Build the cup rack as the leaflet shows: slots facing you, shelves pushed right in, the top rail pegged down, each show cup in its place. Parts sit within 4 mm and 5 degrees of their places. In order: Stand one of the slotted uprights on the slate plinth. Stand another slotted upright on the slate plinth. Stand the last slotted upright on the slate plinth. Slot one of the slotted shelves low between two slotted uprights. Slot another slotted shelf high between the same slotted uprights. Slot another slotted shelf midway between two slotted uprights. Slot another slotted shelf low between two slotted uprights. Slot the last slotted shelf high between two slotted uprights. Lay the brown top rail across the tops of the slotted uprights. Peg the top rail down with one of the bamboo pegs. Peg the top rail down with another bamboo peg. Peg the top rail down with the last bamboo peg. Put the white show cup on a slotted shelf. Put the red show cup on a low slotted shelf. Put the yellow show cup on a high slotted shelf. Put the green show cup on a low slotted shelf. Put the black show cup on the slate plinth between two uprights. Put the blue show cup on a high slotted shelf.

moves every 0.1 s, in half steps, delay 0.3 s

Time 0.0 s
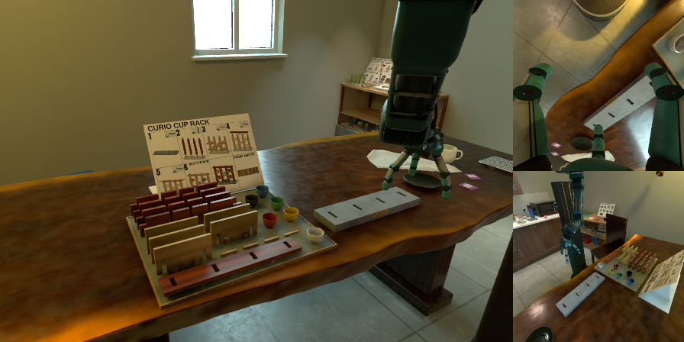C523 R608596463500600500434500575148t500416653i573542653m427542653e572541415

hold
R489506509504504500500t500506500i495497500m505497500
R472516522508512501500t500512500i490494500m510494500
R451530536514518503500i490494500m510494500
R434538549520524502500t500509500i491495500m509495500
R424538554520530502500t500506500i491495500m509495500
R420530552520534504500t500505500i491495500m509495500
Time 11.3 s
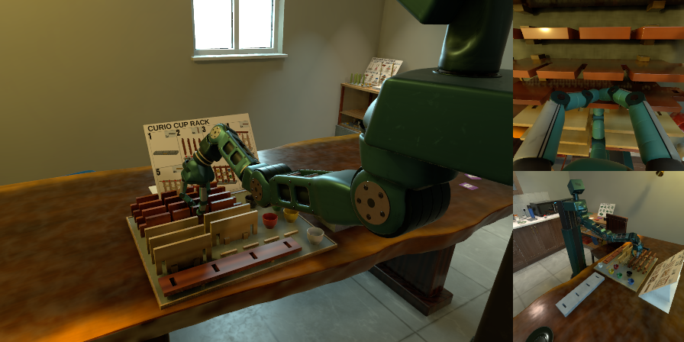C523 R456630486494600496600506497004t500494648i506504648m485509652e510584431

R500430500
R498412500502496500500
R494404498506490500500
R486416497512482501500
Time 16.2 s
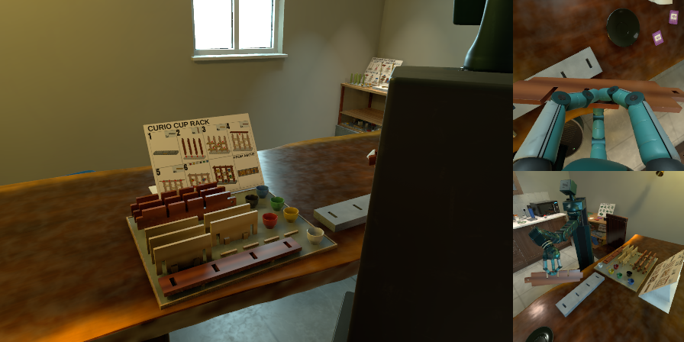C523 R642585516517592534587502451003t500494648i506503648m485509652e618561437

B500500490
R496498500 B501500493
B506500484
R500500500 B513500467
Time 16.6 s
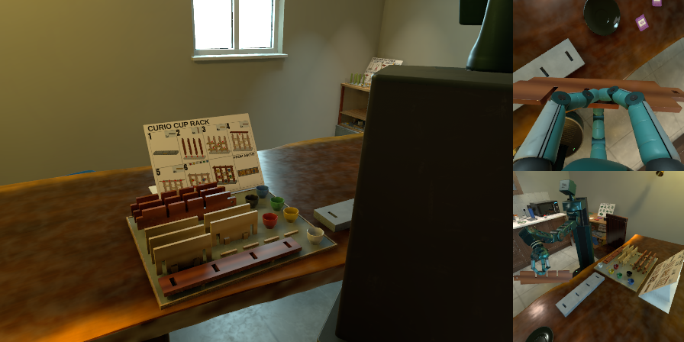C523 R654585510520592533583502444003t500494648i506503648m485509652e623561433

R506502500 B519499451
B523499440
R508500497 B524499438
R502498498 B522499443
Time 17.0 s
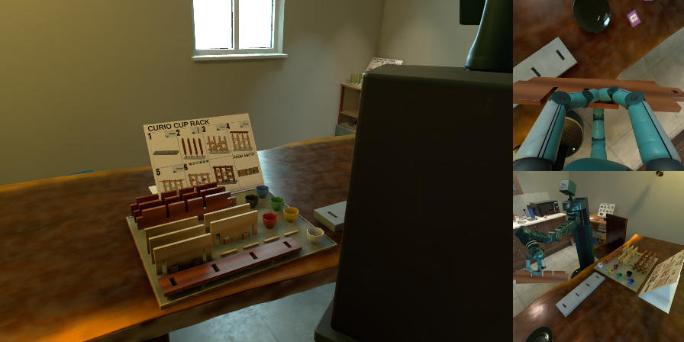C523 R666584507522592531579501439003t500494648i506503648m485509652e633561432

B518499454
B511500471
R494496500 B504500490
R492496503
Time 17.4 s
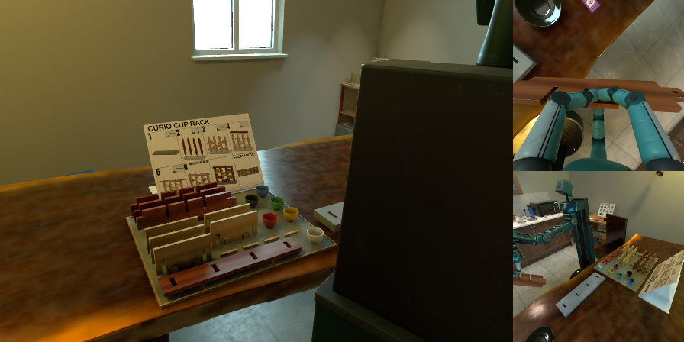C523 R699585494527592527567502426003t500494648i506503648m485509652e652561426

hold
R498496500
hold
hold
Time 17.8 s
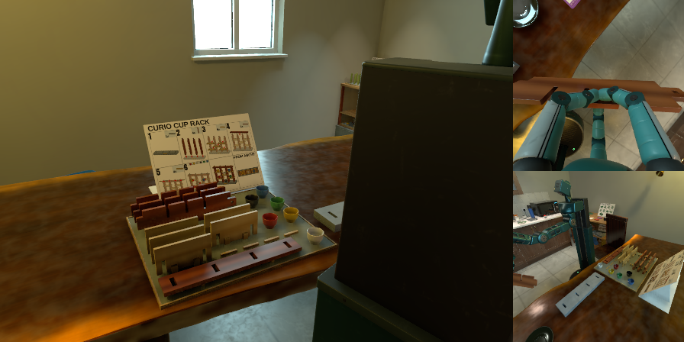C523 R704585491528592526565502424003t500494648i506503648m485509652e653561426

hold
hold
R494498506502494498500
R491500513506488494500
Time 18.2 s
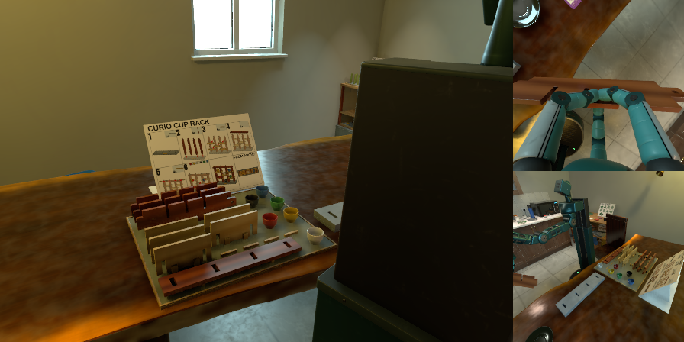C523 R704585491528592526565502424003t500494648i506503648m485509652e653561426

R486500521509482489500
R480500530511476485500
R476500534513470483500
R474500534513468483500
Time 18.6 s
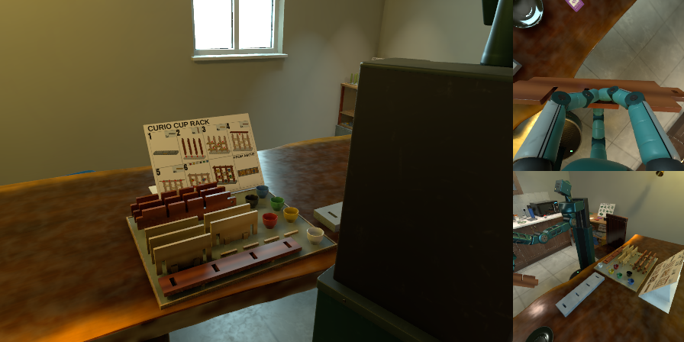C523 R703585493529591530569501428003t500494648i506503648m485509652e653564426

R474500534515470483500
R474500534515470483500
R472502532515470481500
R470500530515470481500
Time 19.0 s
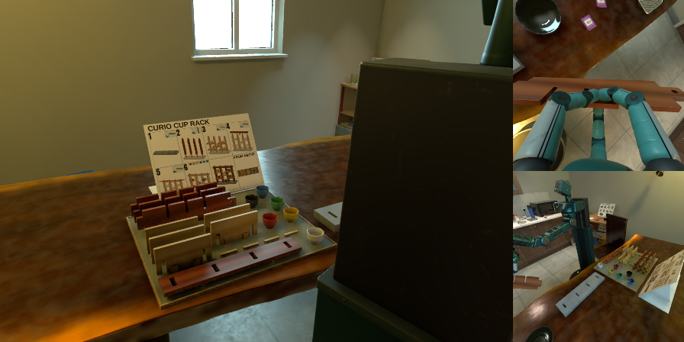C523 R698585501532583545583498444003t500494648i506503648m485509652e650569428

R470502528515470483500
R470500528517470483500
R468502528517470481500
R466502529517470481500
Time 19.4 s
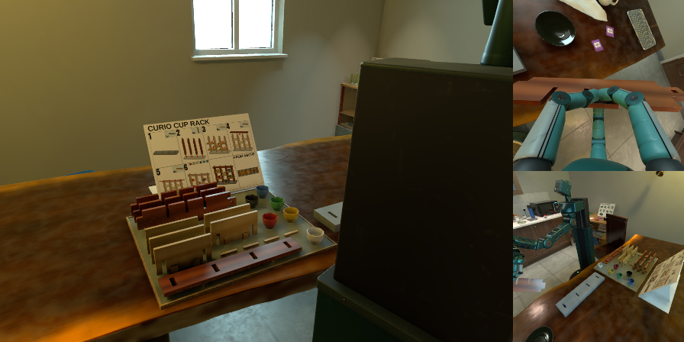C523 R692585509532573561593490464003t500494648i506503648m485509652e648575429

R464502527517472481500
R464500525517472481500
R464500523517472481500
R461500521519472481500
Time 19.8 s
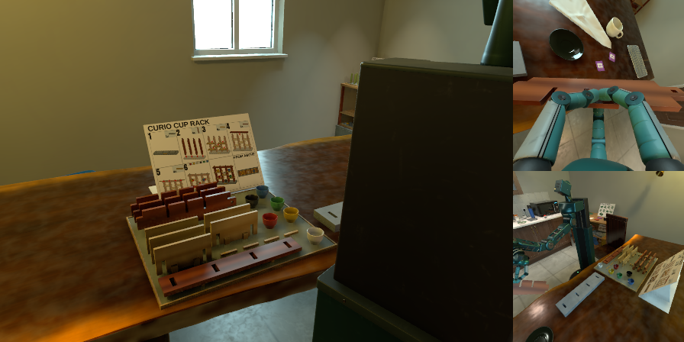C523 R685585515526561575597480483003t500494648i506503648m485509652e645580429

R459502521519472481500
R457500521517472481500
R457500519517472481500
R457502517519472481500
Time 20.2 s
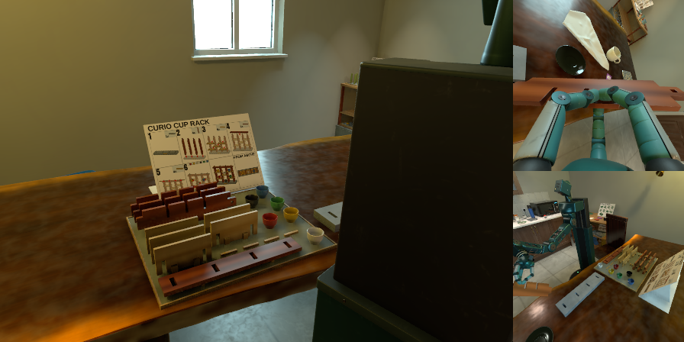C523 R677585521517547587594467500003t500494648i506503648m485509652e643585430

R455502515519472481500
R455500513519472481500
R455500513519474481500
R455502511519474481500
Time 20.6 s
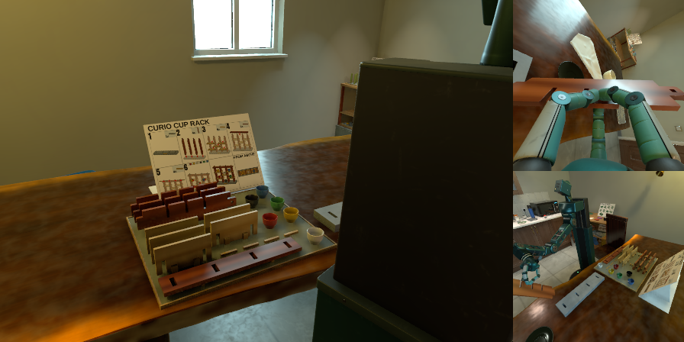C523 R667585525504533594587452513003t500494648i506503648m485509652e640588430

R455504509520472478500
R455504509520474478500
R456502507521474480500
R456502507519474481500
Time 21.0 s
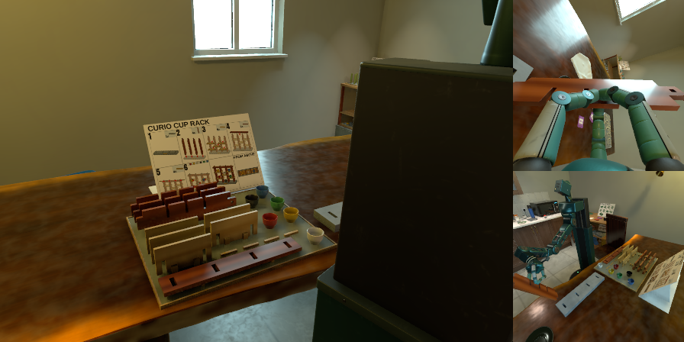C523 R657585528488521597575438522003t500494648i506503648m485509652e637591431

R458506505520474478500
R460508505520476478500
R464510503519478481500
R470514502517480485500
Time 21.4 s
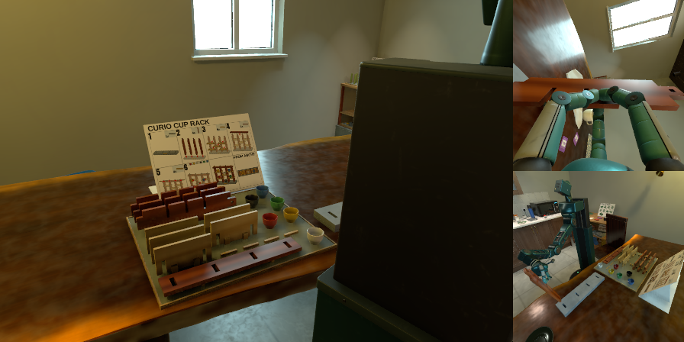C523 R647586530472509595559424525003t500494648i506503648m485509652e635592432

R482526501509488489500
R492532501504496496500
R498522498
hold
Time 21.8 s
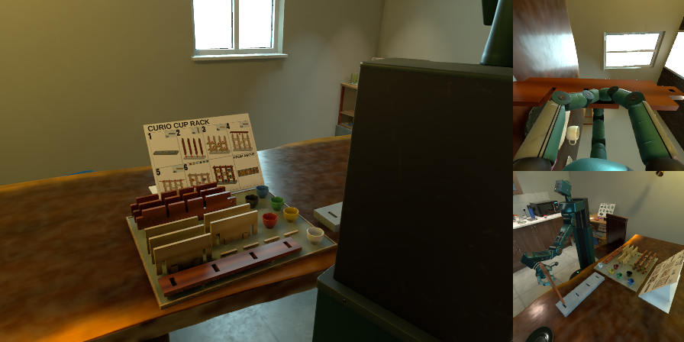C523 R639589531458502591545414523003t500494648i506503648m485509652e633593433

hold
hold
R500498500
hold
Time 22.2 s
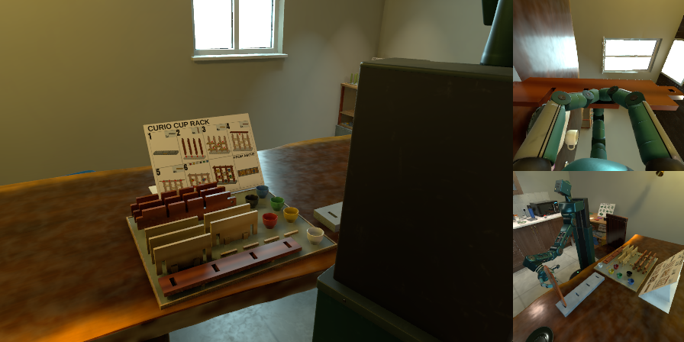C523 R639593531457502590544413522003t500494648i506503648m485509652e633595432

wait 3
R498512500502498498500
R498524500
R498520500
hold
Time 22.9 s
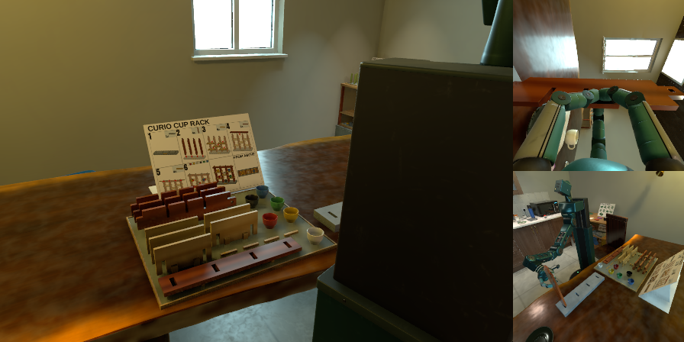C523 R639593531457502590544413522003t500494648i506503648m485509652e633595432

hold
R500498498
hold
hold
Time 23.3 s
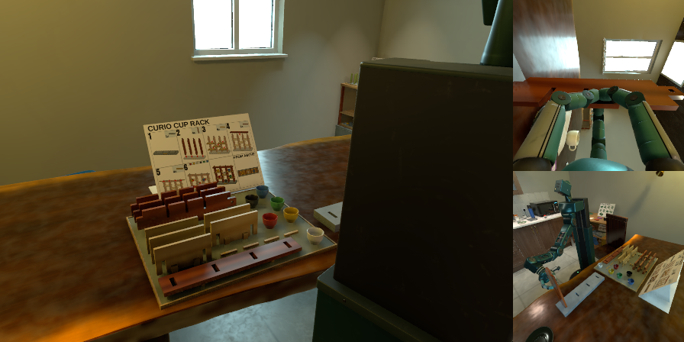C523 R639596531456502590543412522003t500494648i506503648m485509652e632595432

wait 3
R500500500
R500504498
R500508498
R500510498
R500510500
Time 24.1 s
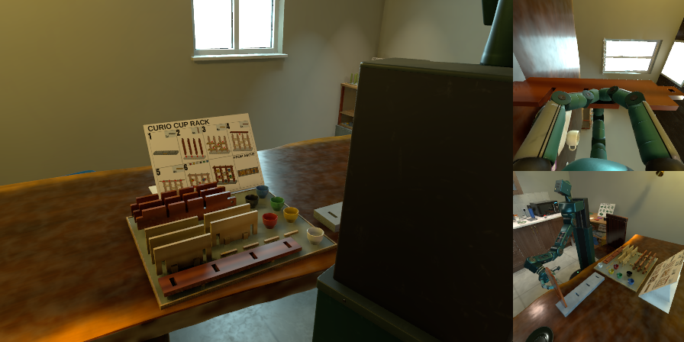C523 R639597531456502590543412522003t500494648i506503648m485509652e632596432

R500510500
R498508500
R498508498
R500508498
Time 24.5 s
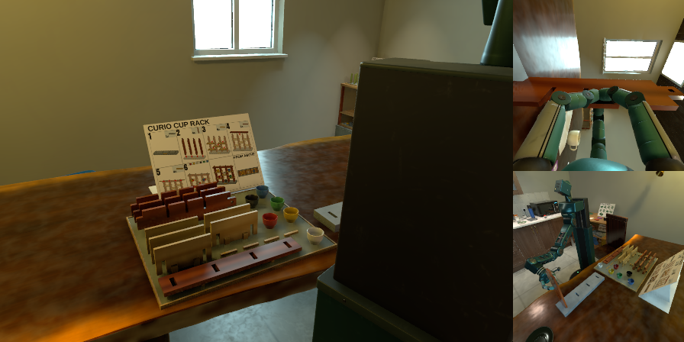C523 R639599531456502590543412522003t500494648i506503648m485509652e632596431

R500510500
R500510500
R500510500
hold
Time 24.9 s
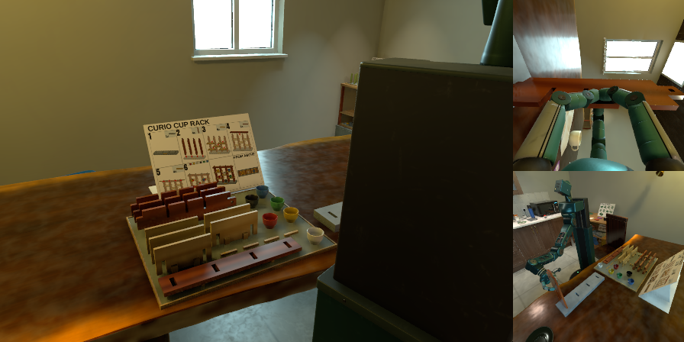C523 R639601530456502590543412522003t500494648i506503648m485509652e632597431

hold
R500500498
hold
R500500500
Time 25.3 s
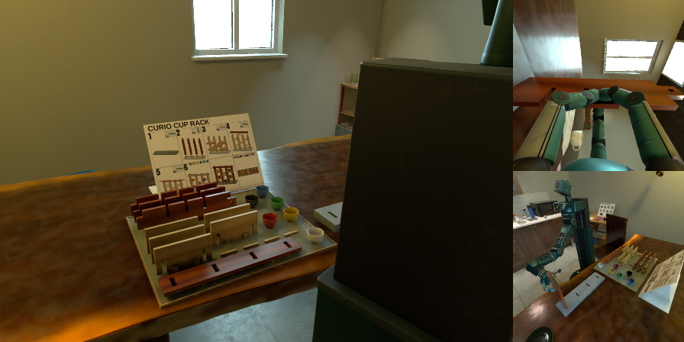C523 R639603530456502590543412522003t500494648i506503648m485509652e632597431

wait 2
Rt500516488i476486479m533481473
Rt500501497i492495493m518490488
Rt500483503i512507502m497501498
Rt500477505i519511504m490506500
Rt500476505i521512505m488507501
Rt500487503i516509504
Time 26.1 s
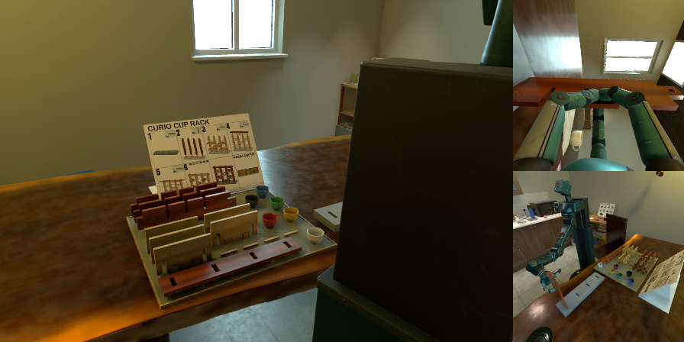C523 R639603531456502590543412522007t500491648i507504648m485509651e632597431

Rt500497500i506503501m496502501
Ri501500500
R505500490i498499500
R516496469t500501500
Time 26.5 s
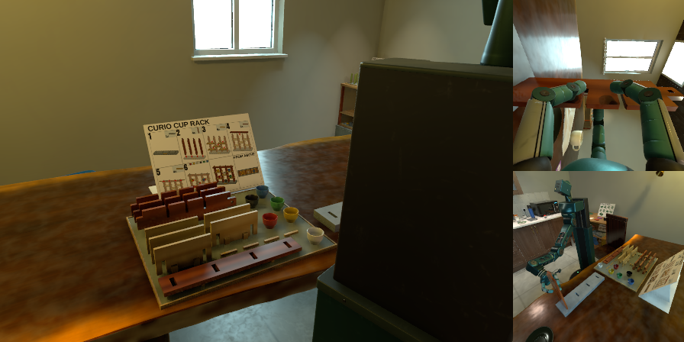C523 R639603531456501590543412522045t500469653i527516653m474515652e632597431

R527494454
R530492448
R530492448498504500500t500504500i495497500m504497500
R529498454492508505500
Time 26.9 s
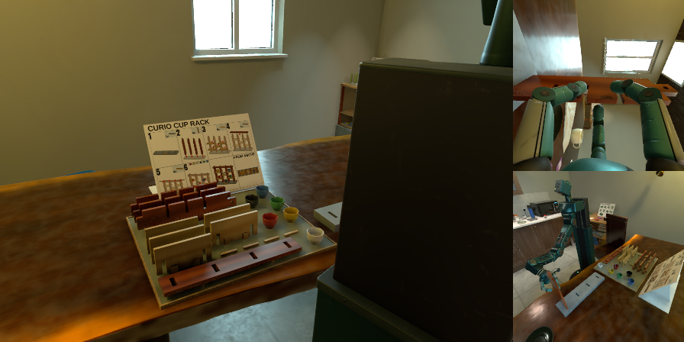C523 R642602525457502590543412522043t500470652i526515653m474515652e633600428

R522502468487512511500t500504500m504497500
R515504485483518515500t500503499i495497498m504498498
R510506495479524520500t500511496i486492493m514492494
R508510499477524520500t500501500i497498499m503498499
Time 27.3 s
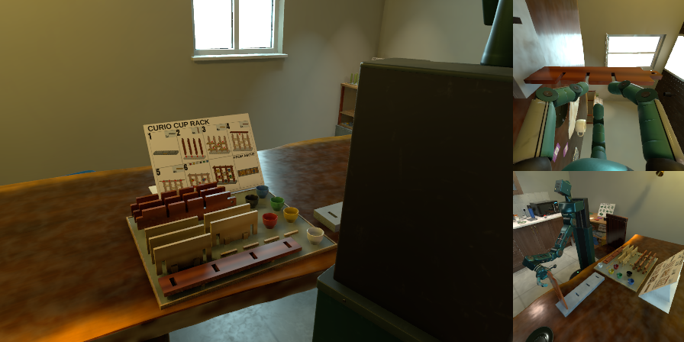C523 R648602515462505592547415524034t500474652i521512653m478513653e635605422

R508510499477524520500t500506498i491495496m509495497
R510510497477524520500t500496502i507504503m494504503
R508510495477524520500t500497502
R508510495479526518500
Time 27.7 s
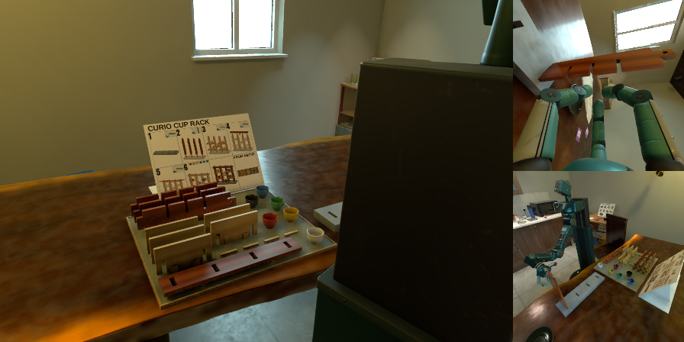C523 R650604515477516596563428527019t500479651i514508650m485508650e633608420

R508510495479526518500i504502502
R508510495477526520500
R508512493477526520500
R507512491479526518500
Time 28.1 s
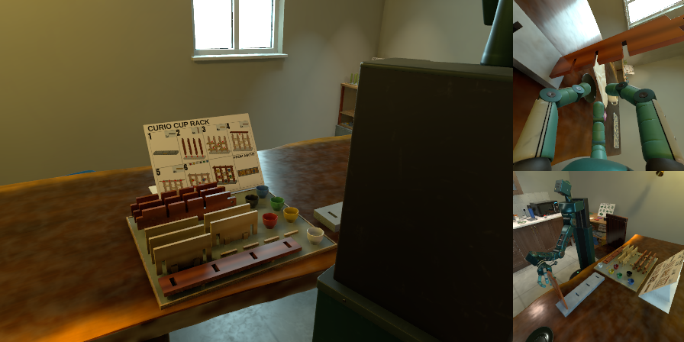C523 R653606514492530595578442524029t500477653i519511652m480511652e631609420

R505512492479526518500
R503510492479526520500
R503510492479526520500
R505510490481528519500
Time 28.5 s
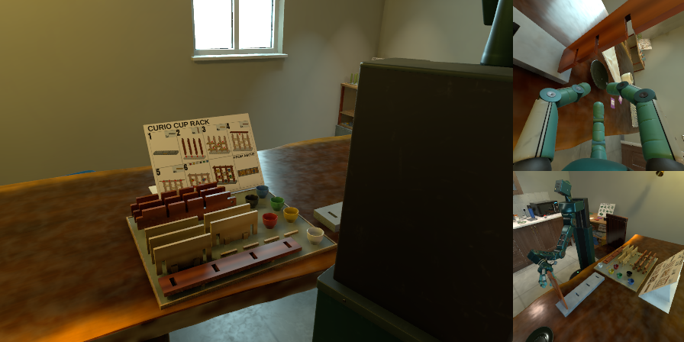C523 R654609512505545589589457516030t500476653i520512653m480511652e629610421

R503508488481528517500
R501510488479528518500
R501508488479528520500
R501508486481528519500
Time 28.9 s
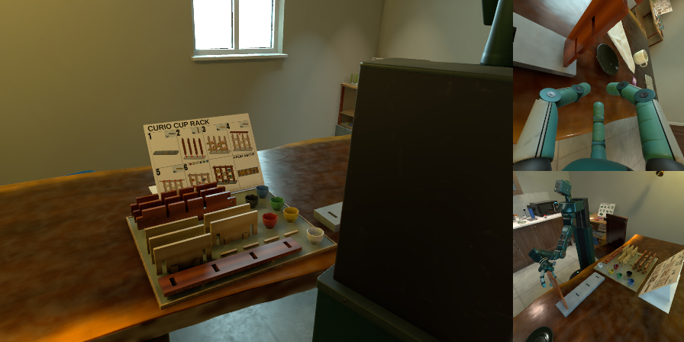C523 R656612509515558580596472502030t500476653i520512653m480512652e628610422

R501508484481526517500
R499508482479526518500
R497506482479528518500
R497506480479528518500
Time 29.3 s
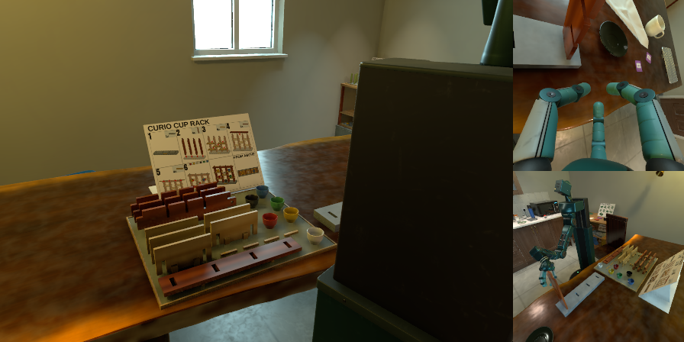C523 R656614506521572566598485486030t500476653i520512653m480512652e628609424

R496504478479528518500
R496504478479528518500
R496504476479526518500
R496502476481522515500
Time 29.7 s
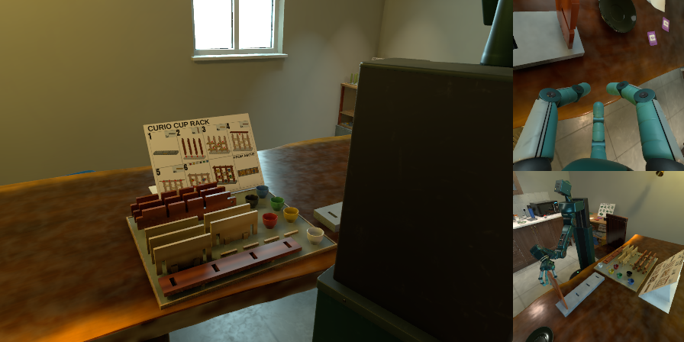C523 R655616501523584549594494467030t500476653i520512653m480512652e627607426

R497500482485518511500
R497502488489512509500
R497502492492506505500
R500500496
